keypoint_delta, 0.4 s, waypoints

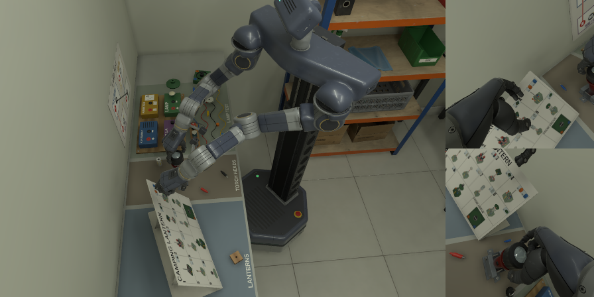R -197 1190 836, 0 100 1, -68 1 -73, 43, tips 14 7 124, 15 86 125, 7 44 67, -10 41 59, -22 41 52. L -178 1081 614, 0 100 0, 100 0 3, 50, tips 15 -14 124, 24 -79 125, 6 -80 126, -10 -40 66, -21 -39 59. Base. Camera 1379, 0 81 59, 100 0 0

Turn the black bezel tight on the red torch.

R499501501450500510549499486t501500500i500500500m500500506r500500504l501499507 L500501499495499500504499500t500500500i500500500m500500500r500500500l500500500 B500500500
